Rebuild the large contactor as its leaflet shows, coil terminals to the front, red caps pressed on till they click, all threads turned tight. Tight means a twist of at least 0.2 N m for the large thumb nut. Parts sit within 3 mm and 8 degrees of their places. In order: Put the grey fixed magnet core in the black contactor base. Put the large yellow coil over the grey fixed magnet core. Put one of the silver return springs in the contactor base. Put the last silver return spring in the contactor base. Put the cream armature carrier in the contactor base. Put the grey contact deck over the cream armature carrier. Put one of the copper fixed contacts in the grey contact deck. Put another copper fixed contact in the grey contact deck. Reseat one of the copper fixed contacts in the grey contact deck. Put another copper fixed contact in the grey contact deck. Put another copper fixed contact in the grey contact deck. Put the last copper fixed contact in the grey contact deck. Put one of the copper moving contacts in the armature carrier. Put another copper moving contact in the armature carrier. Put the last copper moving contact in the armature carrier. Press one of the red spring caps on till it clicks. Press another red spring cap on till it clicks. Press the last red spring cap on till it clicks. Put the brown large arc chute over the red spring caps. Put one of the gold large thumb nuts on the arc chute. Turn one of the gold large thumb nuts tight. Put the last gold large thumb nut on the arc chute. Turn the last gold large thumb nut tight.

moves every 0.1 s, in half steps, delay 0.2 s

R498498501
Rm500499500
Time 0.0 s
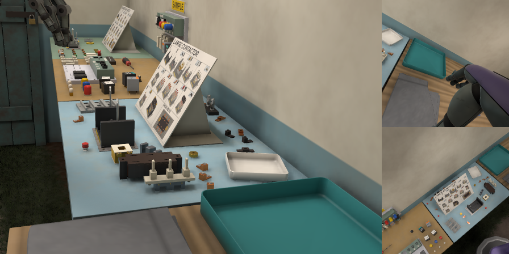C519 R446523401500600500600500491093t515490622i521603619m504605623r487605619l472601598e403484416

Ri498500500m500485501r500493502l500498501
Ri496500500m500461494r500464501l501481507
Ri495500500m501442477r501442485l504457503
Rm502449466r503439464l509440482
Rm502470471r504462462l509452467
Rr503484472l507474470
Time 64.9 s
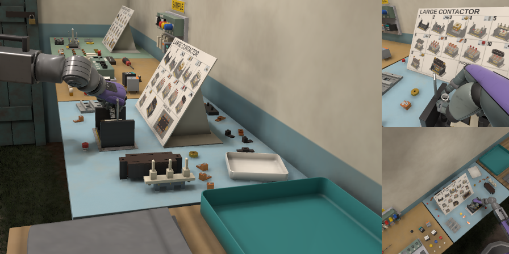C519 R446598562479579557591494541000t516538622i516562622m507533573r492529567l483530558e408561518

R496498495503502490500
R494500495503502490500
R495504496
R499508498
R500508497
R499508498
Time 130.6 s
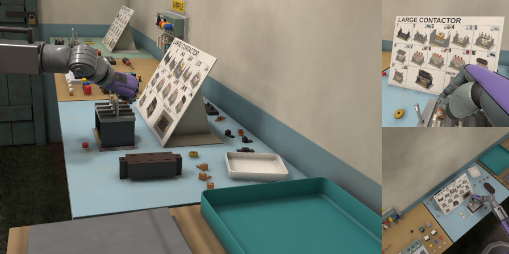C519 R457591562490579561597494525000t518544621i518554620m506535579r492530573l483531564e411555520

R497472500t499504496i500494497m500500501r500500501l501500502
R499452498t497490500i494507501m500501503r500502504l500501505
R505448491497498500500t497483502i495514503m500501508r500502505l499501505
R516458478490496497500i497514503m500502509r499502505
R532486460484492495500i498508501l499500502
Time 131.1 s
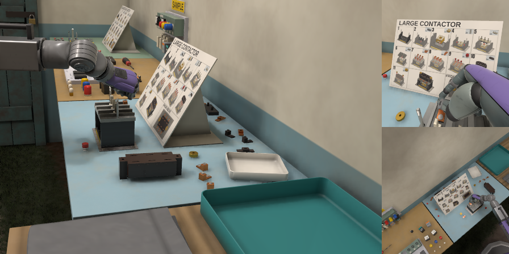C519 R457587562490579561597494525000t517542620i519555620m506534578r492530572l484531562e411552520

R546508442474490492500t500497500r500500503l499501506
R561522425467486490500
R568524414463484488500i500499500l500501504
R572524411461484485500t500501500
R574526407459484484500
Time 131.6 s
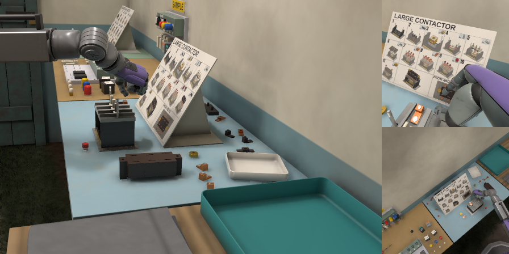C519 R466585550490588546594494533009t515528622i515567623m506536587r491531578l482532569e421545515

R573526408461484482500
R573526408460484481500
R571526409461484480500t500501500i500499500
R571526409462484477500
R570526407463484475500
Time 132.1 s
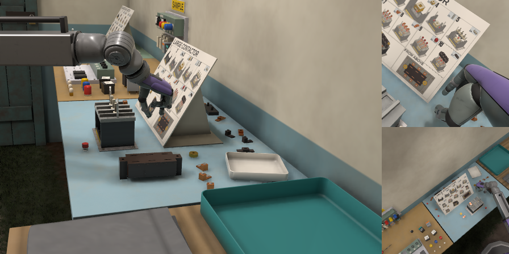C519 R487593525499599510587495549008t515529622i515567623m506536587r492531579l482532570e441546503

R570526407462484474500
R570526407463484473500
R568528409465484474500
R564536417468484475500
R551544429474488477500
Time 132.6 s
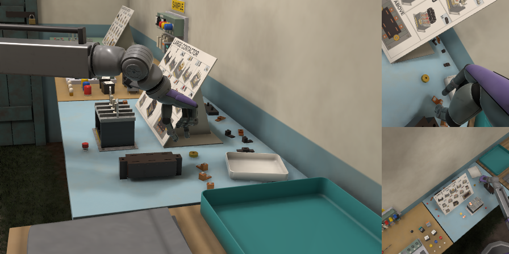C519 R506600501520596481578496563007t515530622i515566623m506536587r492531579l482532570e453553492

R533548454482492484500
R516542475490496490500
R505526491
hold
hold
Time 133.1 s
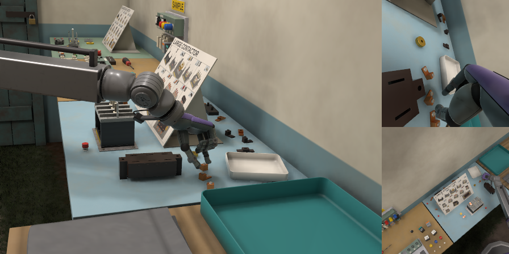C519 R516610488534589469572497569007t515530622i515566623m506536587r492531579l482532570e457562486

hold
R497498500
R497502500
R496512501502498499500
R496520501502496499500
R497524500
